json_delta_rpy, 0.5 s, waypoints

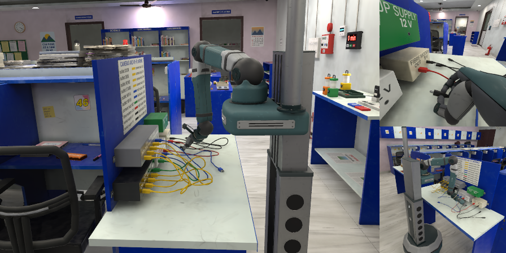R 353 -407 22, 62 -9 -78, -14 -99 0, 2, tips 18 34 106, 19 57 108, 6 44 67. Base. Camera 189 1177 546, 8 -97 -24, -100 -7 -3

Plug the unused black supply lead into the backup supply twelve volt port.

{"arm": {"position": {"x": 0.5, "y": 0.5, "z": 18.0}, "grip": 0.00, "thumb": {"thumb_x": 0.1, "thumb_y": 3.5, "thumb_z": -1.7}, "index": {"index_x": 0.6, "index_y": -3.3, "index_z": -1.7}, "middle": {"middle_x": 0.0, "middle_y": 1.0, "middle_z": -3.9}}}
